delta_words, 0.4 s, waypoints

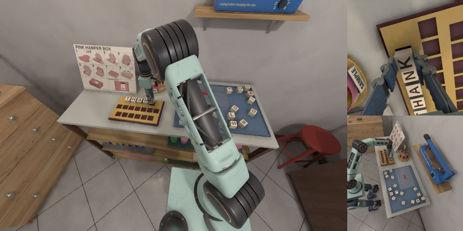R -145 541 531, 0 100 0, -16 0 -99, 33. Base. Camera 1431, 0 81 59, 100 0 0

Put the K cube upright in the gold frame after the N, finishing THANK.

R right 1 down 3 tipaway 0 close 6 B500500500
